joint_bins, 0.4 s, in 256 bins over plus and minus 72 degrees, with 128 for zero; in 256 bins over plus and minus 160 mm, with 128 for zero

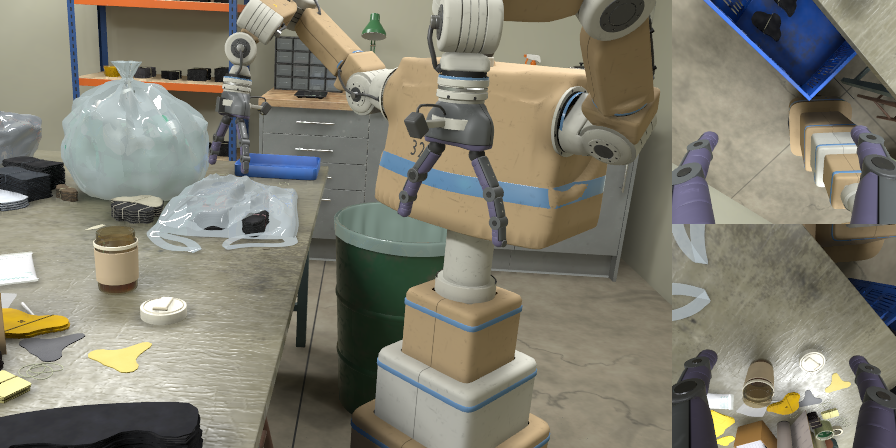R joints -4 126 14 126 -62 27 60, 319 -413 261, 17 5 -98, 11 99 7, 126, tips 0 -74 146, 0 74 147. L joints 140 14 -138 71 -77 53 -137, 454 280 332, 0 0 -100, 0 -100 0, 126, tips 0 75 146, 0 -74 147. Torso joints 462. Camera 1111 772 566, -66 -70 -29, -74 67 5

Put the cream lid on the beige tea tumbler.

160 98 87 122 132 97 115 255 128 128 128 128 128 128 128 128 128 127 128 128 128 255 128 128 128 128 128 128 127
